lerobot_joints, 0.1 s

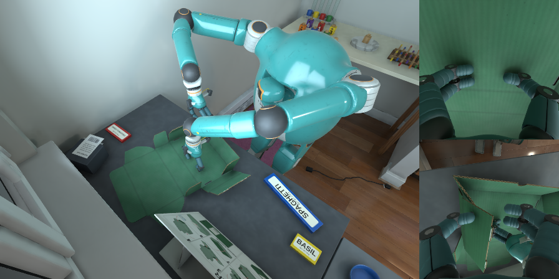R joints 92 72 -83 122 97 -65 -31, 383 -159 115, -3 21 -98, -15 97 21, 46, tips 0 -32 129, 12 31 131, -12 31 131. L joints 107 15 -110 67 109 -57 -24, 490 -57 2, 2 -2 -100, 3 100 -2, 45, tips 0 31 129, 12 -32 130, -12 -31 130. Torso joints 467. Base. Camera 752 444 838, -36 -53 -77, -83 56 1
{"right_j1.pos": 91.7, "right_j2.pos": 72.2, "right_j3.pos": -83.2, "right_j4.pos": 122.1, "right_j5.pos": 96.7, "right_j6.pos": -65.3, "right_j7.pos": -31.2, "right_grip.pos": 36, "right_thumb_x.pos": 0.0, "right_thumb_y.pos": -31.9, "right_thumb_z.pos": 128.8, "right_index_x.pos": 11.5, "right_index_y.pos": 31.3, "right_index_z.pos": 130.7, "right_middle_x.pos": -11.5, "right_middle_y.pos": 30.8, "right_middle_z.pos": 130.7, "left_j1.pos": 106.8, "left_j2.pos": 15.3, "left_j3.pos": -109.9, "left_j4.pos": 67.3, "left_j5.pos": 108.8, "left_j6.pos": -56.6, "left_j7.pos": -23.8, "left_grip.pos": 36, "left_thumb_x.pos": 0.0, "left_thumb_y.pos": 31.2, "left_thumb_z.pos": 128.9, "left_index_x.pos": 11.5, "left_index_y.pos": -31.6, "left_index_z.pos": 130.2, "left_middle_x.pos": -11.5, "left_middle_y.pos": -31.1, "left_middle_z.pos": 130.4, "t1.pos": 467.2, "forward.pos": 0.0, "left.pos": 0.0, "turn_left.pos": 0.0}

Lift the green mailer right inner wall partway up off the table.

{"right_j1.pos": 91.4, "right_j2.pos": 76.8, "right_j3.pos": -82.1, "right_j4.pos": 121.4, "right_j5.pos": 99.2, "right_j6.pos": -66.3, "right_j7.pos": -35.3, "right_grip.pos": 36, "right_thumb_x.pos": 0.0, "right_thumb_y.pos": -31.4, "right_thumb_z.pos": 129.8, "right_index_x.pos": 11.5, "right_index_y.pos": 31.3, "right_index_z.pos": 130.6, "right_middle_x.pos": -11.5, "right_middle_y.pos": 31.1, "right_middle_z.pos": 130.8, "left_j1.pos": 105.8, "left_j2.pos": 13.8, "left_j3.pos": -110.9, "left_j4.pos": 65.9, "left_j5.pos": 108.1, "left_j6.pos": -56.2, "left_j7.pos": -23.7, "left_grip.pos": 44, "left_thumb_x.pos": 0.0, "left_thumb_y.pos": 32.3, "left_thumb_z.pos": 131.5, "left_index_x.pos": 11.5, "left_index_y.pos": -46.6, "left_index_z.pos": 138.3, "left_middle_x.pos": -11.5, "left_middle_y.pos": -33.3, "left_middle_z.pos": 132.4, "t1.pos": 465.9, "forward.pos": 0.0, "left.pos": 0.0, "turn_left.pos": 0.0}
